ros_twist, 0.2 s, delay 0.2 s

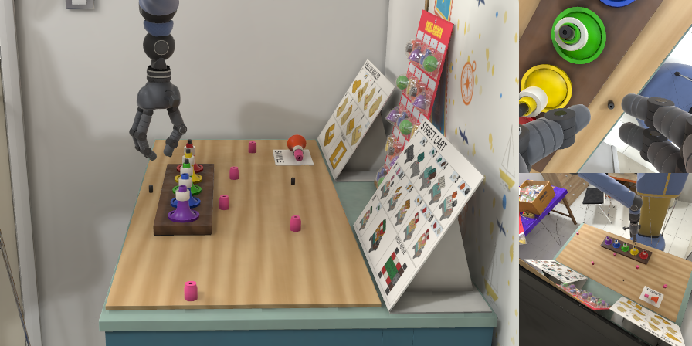R 579 -126 128, -3 1 -100, -95 -31 3, 28, tips 0 -26 177, 15 24 178, -15 24 178. Base. Camera 316 -2031 695, 25 92 -31, 96 -26 1

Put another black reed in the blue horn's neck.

twist: {linear: {x: -0.021, y: 0.018, z: -0.027}, angular: {x: 0.00, y: 0.01, z: 0.52}}
gripper: {position: 0.028}
thumb: {thumb_x: 0.000, thumb_y: 0.000, thumb_z: 0.000}
index: {index_x: 0.000, index_y: 0.000, index_z: 0.000}
middle: {middle_x: 0.000, middle_y: 0.000, middle_z: 0.000}
cmd_vel: {linear: {x: 0.000, y: 0.000}, angular: {z: 0.00}}
